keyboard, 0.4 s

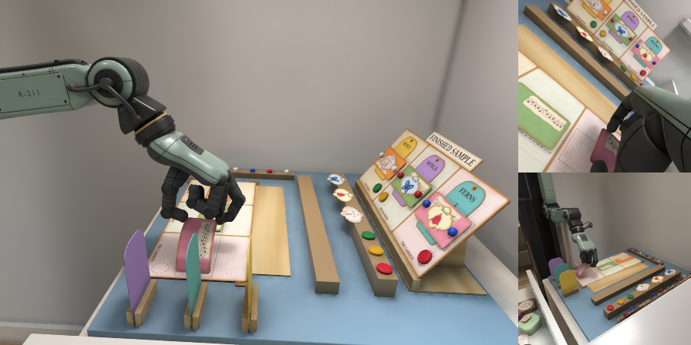R -88 309 526, -3 100 -9, 100 3 -3, 29, tips 22 23 131, 22 89 132, 8 53 77, -13 50 69. Camera 378, 1 37 93, 100 -4 0

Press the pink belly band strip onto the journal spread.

> d1 f34 w17 k6 x3
